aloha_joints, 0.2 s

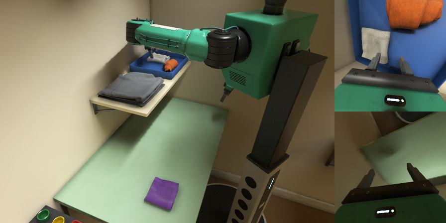R joints -13 35 -24 125 20 -82 17, 371 -240 195, 25 8 -96, -34 94 -1, 96. L joints 90 20 -100 62 102 -60 71, 784 73 442, 20 -32 -93, -49 79 -38, 56. Torso joints 939. Base. Camera -436 860 953, 66 -49 -56, -59 -81 2
[1.564, 0.354, -1.743, 1.087, 1.776, -1.041, 1.234, 0.51, -0.223, 0.610, -0.410, 2.189, 0.352, -1.428, 0.298, 0.87, 0.939, 0.000, 0.000, 0.000]

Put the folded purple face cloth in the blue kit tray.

[1.573, 0.365, -1.740, 1.107, 1.775, -1.051, 1.242, 0.51, -0.222, 0.610, -0.410, 2.189, 0.352, -1.428, 0.298, 0.87, 0.939, 0.000, 0.000, 0.000]
